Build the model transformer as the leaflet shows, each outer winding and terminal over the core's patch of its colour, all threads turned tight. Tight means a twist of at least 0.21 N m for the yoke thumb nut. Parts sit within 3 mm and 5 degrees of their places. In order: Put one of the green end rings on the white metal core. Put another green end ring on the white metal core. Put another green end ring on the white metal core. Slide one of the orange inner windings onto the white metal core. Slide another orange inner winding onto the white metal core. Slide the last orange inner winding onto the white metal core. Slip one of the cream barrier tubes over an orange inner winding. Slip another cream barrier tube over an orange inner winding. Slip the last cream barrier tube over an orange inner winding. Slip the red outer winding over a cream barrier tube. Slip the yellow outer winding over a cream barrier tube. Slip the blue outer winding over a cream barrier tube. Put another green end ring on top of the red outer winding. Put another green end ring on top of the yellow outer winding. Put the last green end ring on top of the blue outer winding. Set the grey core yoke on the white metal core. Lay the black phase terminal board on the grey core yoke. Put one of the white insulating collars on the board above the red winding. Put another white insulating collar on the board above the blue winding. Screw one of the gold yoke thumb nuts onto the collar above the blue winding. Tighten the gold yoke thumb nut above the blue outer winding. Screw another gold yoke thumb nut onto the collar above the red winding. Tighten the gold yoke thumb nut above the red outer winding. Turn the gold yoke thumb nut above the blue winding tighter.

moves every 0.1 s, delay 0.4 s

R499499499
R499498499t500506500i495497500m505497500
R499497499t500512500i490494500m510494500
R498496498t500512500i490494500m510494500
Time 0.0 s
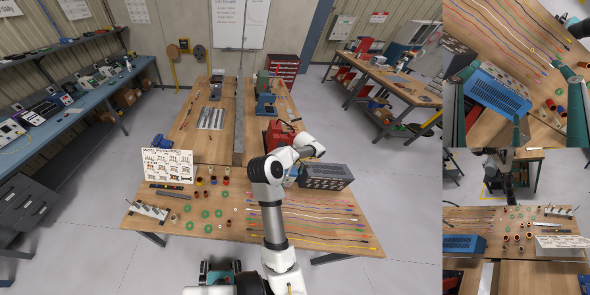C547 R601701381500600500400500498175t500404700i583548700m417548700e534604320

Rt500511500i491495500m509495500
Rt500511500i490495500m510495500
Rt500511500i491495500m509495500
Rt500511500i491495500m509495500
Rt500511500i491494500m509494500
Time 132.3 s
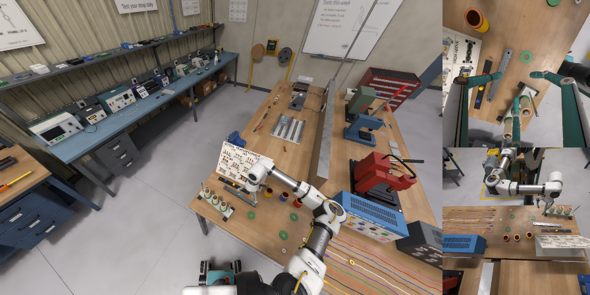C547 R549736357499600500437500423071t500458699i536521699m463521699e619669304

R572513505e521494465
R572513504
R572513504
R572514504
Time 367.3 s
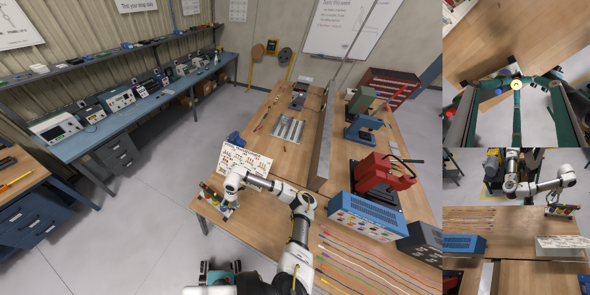C547 R512740346500600500487500401020t500484699i515508699m486511699e597678321

R500498498500526500500
R500498499500526499500m521478489
R500498499500526499500
R500498498500525499500i472490489m520476489
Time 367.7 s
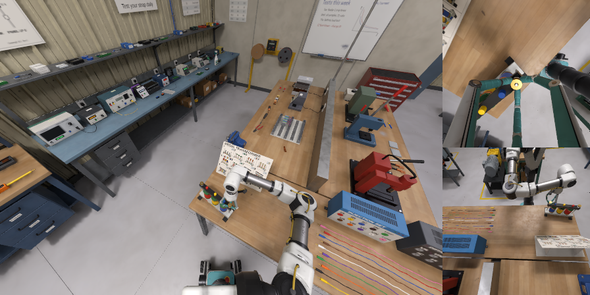C547 R512740346500600500461500408020t500484699i515507699m487511699e597679321

R500498498500521500500
R500498497500516500500i470491488m521481489
R500498497500512500500
R499498497500510500500
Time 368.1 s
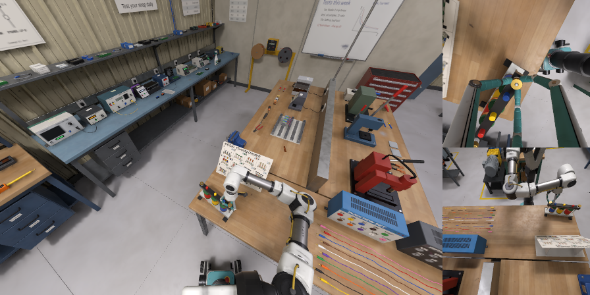C547 R512740346500600500437500422021t500484699i516506699m487512699e597680321

R499498497500510500500
R499498497500509500500i469492488m522483490
R499498497500509499500
R499498497500509499500
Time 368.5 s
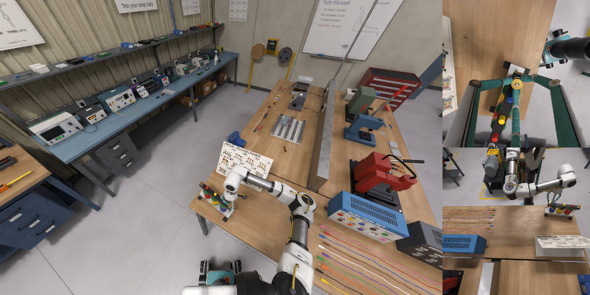C547 R513740346500600500423500436020t500485699i517506699m485507699e597680321

R499498497500509500500
R499498497500509500500i468493488
R499498497500509500500
R499498497500509500500
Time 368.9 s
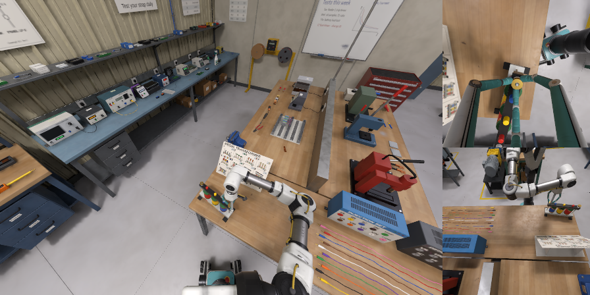C547 R513740346500600500417500443020t500485699i517506699m486507699e597681320

R499498497500509500500t501520493i467494488
R499498497500509500500
R499498497500509500500
R498498497500509499500t501520493i466495487m521480489
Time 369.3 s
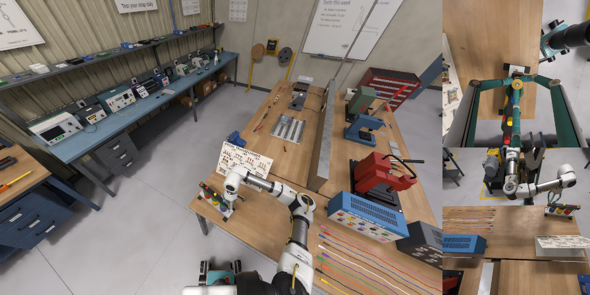C547 R512740346500600500413500451020t500485699i517506700m486508699e596681320

R498499497500509499500
R497499499500510500500
R497499499500514500500t501519493i468498487m523478488
R497498499500519500500
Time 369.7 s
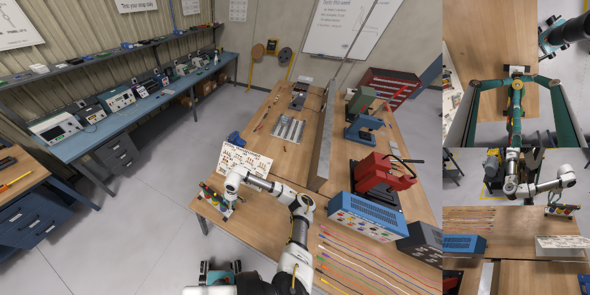C547 R513740346500600500408500460020t500485699i517506699m486510700e596681320

R497498499500523500500t501518493i467500488m522477488
R497498499500525500500
R497498499500521500500t501518494i467502488m521474488
R497498500500517500500t501518494m520472488
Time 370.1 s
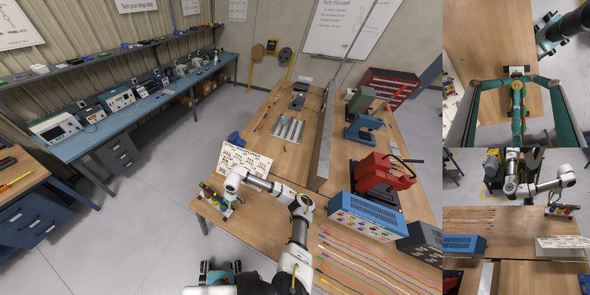C547 R512740346500600500405500470019t500486699i515505699m485511700e596682321

R497498500500513500500t501518494m519470488
R497498500500511500500
R498499499500499500500t501518493m517468487
hold
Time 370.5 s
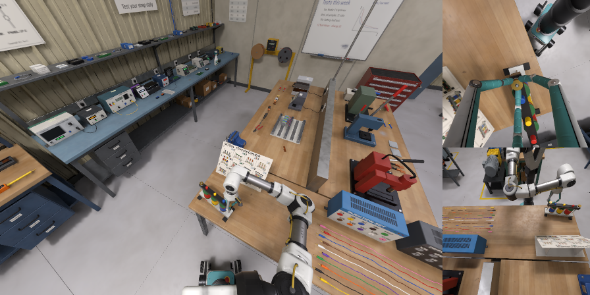C547 R512740346500600500400500493019t500486698i515503698m486513700e595683321

Rt501518493i468505489m517467487
hold
hold
Rt501514496i478498493m518480491
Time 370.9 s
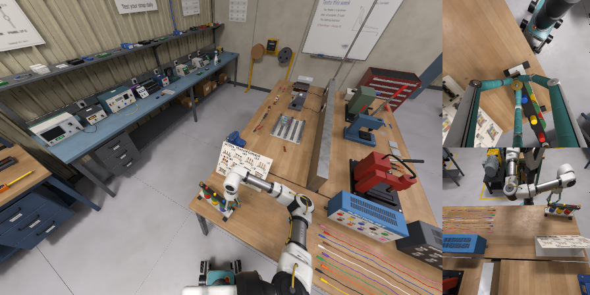C547 R512740346500600500400500503019t500486699i515501698m487514700e595683321

R499498499t500505499i492501498m505491498
R499493499t500499500i500501500m499500500
R499486498t500499500i501502500m498500500
R498473494t500498500i501502500m498500500e503484503
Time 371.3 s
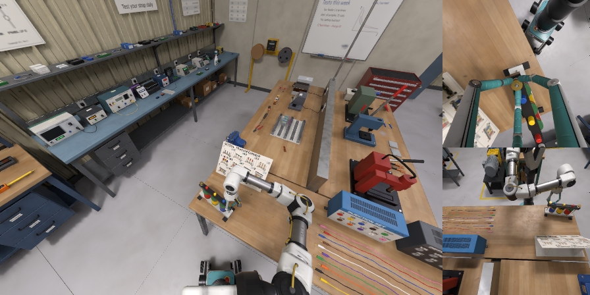C547 R512740346500600500400500499019t500486698i515502698m486513700e595683321

R497461489501500500500t500501500i499500500m501499500e505469505
R496452479t500497500i502504500m497500500e506453506
R495448469t500490500i507509501m492501500e506447505
R494450462t500484501i512512501m487504500e508444502
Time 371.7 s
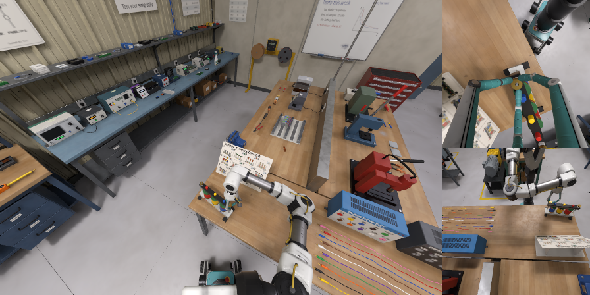C547 R512738345500600500400500499023t500484699i517502699m485515700e595683321

R494456460t500484501i513511501m487504500e505447501
R495466466i508507500e505460499
R496477474
R497486485
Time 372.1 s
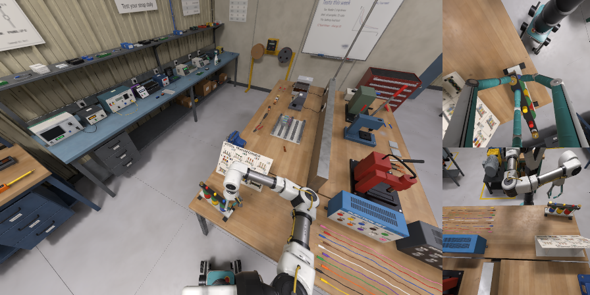C547 R511724339500600501400500499035t500476699i521509699m480515700e596671323

R498493492
hold
hold
hold
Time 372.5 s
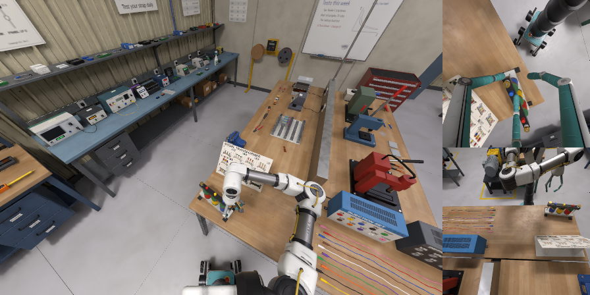C547 R510714330500600501400500499059t500464700i531518699m469518700e597657324

hold
hold
hold
hold
